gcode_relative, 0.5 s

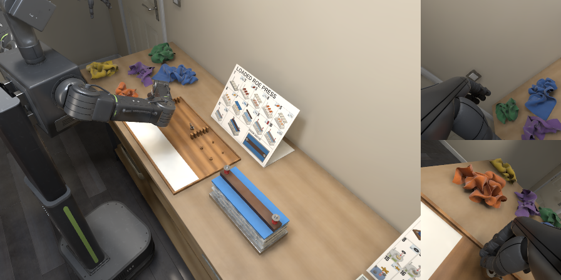R 516 51 31, 0 0 -100, 25 97 0, 0, tips 13 33 104, 20 42 106, 5 44 105, -9 34 50, -18 34 45. L 512 347 452, 20 -2 -98, -98 9 -20, 81, tips 13 10 103, 18 -89 104, 3 -90 105, -11 -90 102, -24 -88 86. Base. Camera -235 -1025 1082, 52 47 -71, 67 -74 0

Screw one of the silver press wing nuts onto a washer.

T1 G91 G1 X-5.9 Y-7.7 Z1.3 A0.0 B0.0 C6.0 S0.0
